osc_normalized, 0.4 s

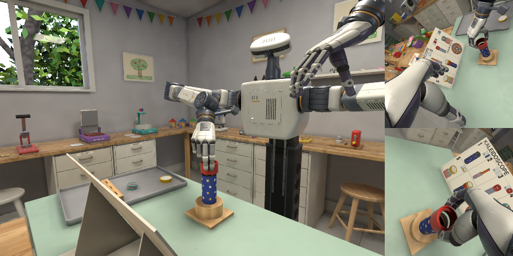R 544 26 184, 0 0 -100, 79 62 0, 49, tips 14 13 124, 24 77 125, 6 77 125, -10 43 56, -22 42 51. L 498 322 403, 0 0 -100, -66 75 0, 96, tips 15 12 123, 21 -106 124, 4 -106 125, -13 -107 122, -28 -104 102. Base. Camera 1016 450 389, -68 -72 -14, -73 69 -2

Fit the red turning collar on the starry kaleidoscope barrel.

[0.006, -0.007, -0.053, 0.000, 0.000, 0.000, 0.28, 0.000, 0.000, 0.000, 0.000, 0.000, 0.000, 0.000, 0.000, 0.000, 0.000, 0.000, 0.000, 0.000, 0.000, 0.000, 0.000, 0.000, 0.000, 0.000, 0.000, 0.000, -1.00, 0.000, 0.000, 0.000, 0.000, 0.000, 0.000, 0.000, 0.000, 0.000, 0.000, 0.000, 0.000, 0.000, 0.000, 0.000, 0.000, 0.000, 0.000]
